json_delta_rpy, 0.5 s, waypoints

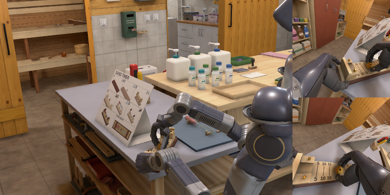R 595 -197 851, 2 -3 -100, 96 -28 3, 28, tips 15 26 124, 24 69 126, 7 69 125, -10 41 57, -22 42 51. L 571 -71 827, 16 -75 -64, -98 -20 0, 35, tips 15 -12 124, 15 -79 125, 6 -45 63, -10 -43 56, -22 -42 51. Base. Camera -52 979 1494, 49 -82 -31, -86 -50 -5

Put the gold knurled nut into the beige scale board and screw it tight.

{"right": {"position": {"x": 0.0, "y": -0.8, "z": -0.7}, "rotation": {"roll": 0.7, "pitch": 1.2, "yaw": 62.0}, "grip": 0.29, "thumb": {"thumb_x": 0.1, "thumb_y": -0.3, "thumb_z": 0.0}, "index": {"index_x": 0.0, "index_y": -1.0, "index_z": 0.0}, "middle": {"middle_x": -1.0, "middle_y": -1.1, "middle_z": 0.0}, "ring": {"ring_x": 0.0, "ring_y": -0.6, "ring_z": 8.3}, "little": {"little_x": 1.6, "little_y": -2.7, "little_z": 7.4}}, "left": {"position": {"x": 0.1, "y": -0.4, "z": -0.7}, "grip": 0.21, "thumb": {"thumb_x": 0.7, "thumb_y": -21.1, "thumb_z": -3.0}, "index": {"index_x": 2.3, "index_y": 20.6, "index_z": -3.1}, "middle": {"middle_x": 0.0, "middle_y": 0.4, "middle_z": 0.2}, "ring": {"ring_x": -0.4, "ring_y": 0.5, "ring_z": -0.2}, "little": {"little_x": 0.5, "little_y": 0.4, "little_z": 0.3}}, "base": {"forward": -0.1, "left": 0.0, "turn_left": 0.0}}
